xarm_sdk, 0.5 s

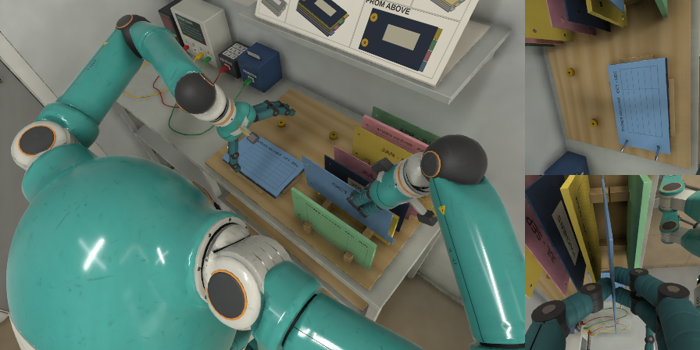R 307 -319 212, 14 48 -87, -96 27 0, 0, tips 0 -6 144, 12 6 146, -12 7 146. L 372 -59 194, 40 -22 -89, -80 40 -46, 126, tips 0 92 134, 12 -91 136, -12 -91 135. Base. Camera -37 -397 786, 44 40 -81, 49 -86 -16
right.set_servo_cartesian([307.2, -318.7, 212.0, -179.7, 29.7, -105.4])
right.set_gripper_position(0)
right.move_thumb(0.0, -6.2, 144.3)
right.move_index(11.5, 6.0, 146.1)
right.move_middle(-11.5, 6.6, 145.7)
left.set_servo_cartesian([371.6, -58.7, 193.9, -152.8, -0.8, -117.0])
left.set_gripper_position(850)
left.move_thumb(0.0, 92.1, 134.3)
left.move_index(11.5, -90.7, 135.9)
left.move_middle(-11.5, -90.8, 135.5)
base.move(0.0, 0.0, 0.0)

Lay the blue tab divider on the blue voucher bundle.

right.set_servo_cartesian([309.3, -314.0, 292.8, -191.1, 32.3, -115.4])
right.set_gripper_position(2)
right.move_thumb(0.0, 22.4, 125.7)
right.move_index(11.5, -18.1, 132.6)
right.move_middle(-11.5, -15.3, 133.8)
left.set_servo_cartesian([345.6, -96.7, 263.5, -138.5, 0.8, -122.8])
left.move_thumb(0.0, 92.0, 134.4)
left.move_index(11.5, -90.8, 135.8)
left.move_middle(-11.5, -90.9, 135.4)
